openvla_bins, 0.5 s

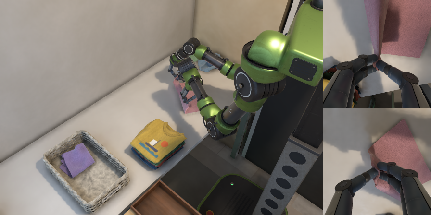R 87 -177 1754, -1 70 71, 94 25 -24, 0, tips 0 -6 141, 12 8 144, -12 8 145. L 139 -37 1624, -21 70 68, 96 1 29, 0, tips 0 6 142, 12 -8 144, -12 -6 144. Base. Camera 2050, 1 -70 -72

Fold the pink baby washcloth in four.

89 154 143 134 113 134 0 128 128 128 128 128 128 128 128 128 90 151 143 129 141 120 0 128 128 128 128 128 128 128 128 128 128 128 128
